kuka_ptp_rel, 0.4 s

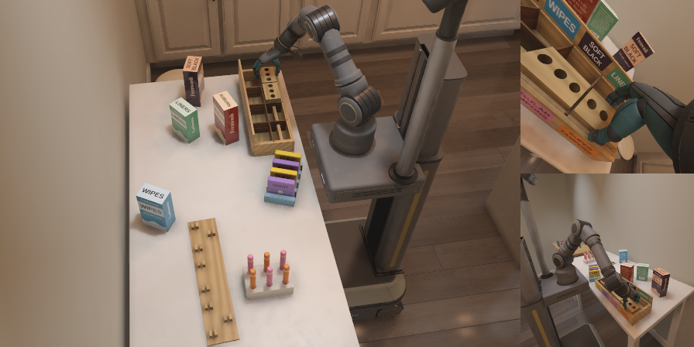R joints 54 39 -26 98 67 58 -118, 275 -401 72, 0 0 -100, 100 0 0, 55, tips 12 5 105, 18 73 105, 3 73 105. Torso joints 575. Base. Camera 539 1170 1373, -10 -64 -76, -99 14 1

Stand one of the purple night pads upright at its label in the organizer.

PTP_REL {A1 -0.11, A2 -0.26, A3 -0.12, A4 -0.07, A5 -0.24, A6 0.16, A7 0.34}
GRIP(68.4)
SET_thumb({thumb_x 0.6, thumb_y -4.7, thumb_z 0.6})
SET_index({index_x 0.1, index_y 4.0, index_z 0.2})
SET_middle({middle_x -0.1, middle_y 4.1, middle_z 0.1})
